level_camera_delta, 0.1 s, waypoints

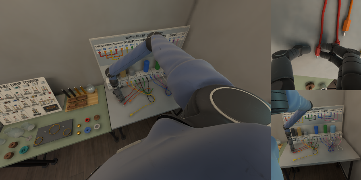R -170 894 560, 13 98 -17, 66 -21 -72, 26, tips 0 -25 159, 15 23 160, -15 23 160. Base. Head -34 52. Camera 903, 0 79 62, 100 0 0

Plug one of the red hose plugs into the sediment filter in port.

R502500499505497505501t500500499i500500500m500501500 B500500500 E502500
